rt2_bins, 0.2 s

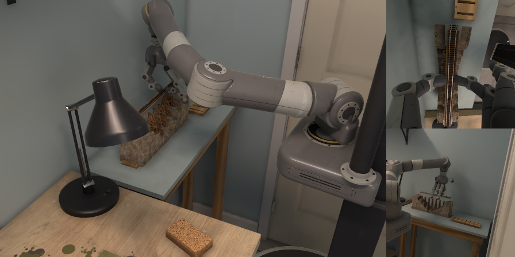R 636 34 1020, -7 -1 -100, -99 -11 7, 14, tips 0 -20 158, 30 96 175, 0 17 161, -30 95 176. Base. Camera -121 1131 1686, 43 -74 -52, -86 -51 3

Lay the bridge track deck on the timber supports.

0 125 137 121 128 128 128 255 128 128 128 128 128 128 128 128 128 128 128 128 128 128 128
